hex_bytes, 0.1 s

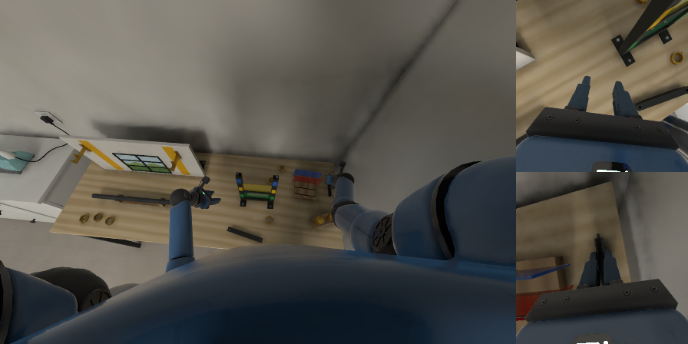R 413 972 474, 6 89 45, 99 0 -13, 13. L -212 858 325, 35 87 35, 70 0 -71, 42. Base. Camera 989, 0 88 48, 100 0 0

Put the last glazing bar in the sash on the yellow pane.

8237F97B67FE8047DFFEC8008008008008008008D1800800800
